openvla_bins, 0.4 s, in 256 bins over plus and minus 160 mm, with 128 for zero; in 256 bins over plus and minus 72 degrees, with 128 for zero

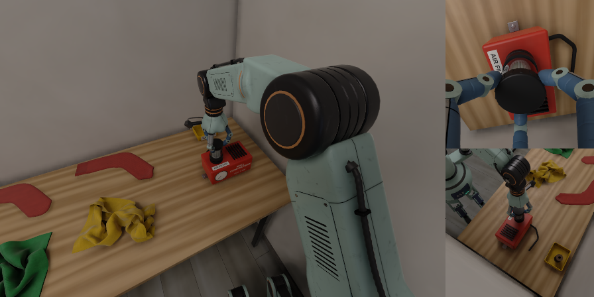R -28 -17 683, 0 69 72, 29 -69 66, 50, tips 0 -32 146, 29 16 146, -29 18 146. Camera 657, 0 -70 -72

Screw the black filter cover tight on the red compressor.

128 128 129 128 191 194 63 128 128 128 128 128 128 128 127 129
